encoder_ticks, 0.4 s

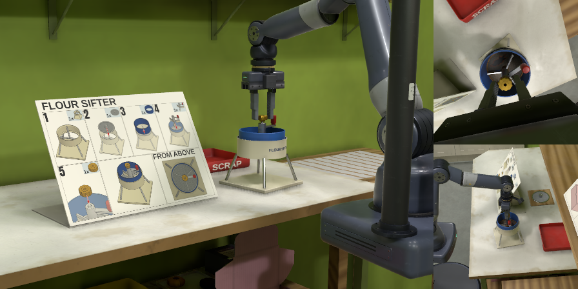R joints -12 28 77 -1 75 15, 512 97 197, 0 -1 -100, -5 -100 1, 37. Torso joints 494. Base. Camera -968 1071 408, 86 -48 -16, -49 -87 1
1908,2366,2920,2042,2906,2224,37,494,0,0,2048

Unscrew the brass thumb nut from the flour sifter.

1908,2366,2919,2041,2906,2809,37,494,0,0,2048
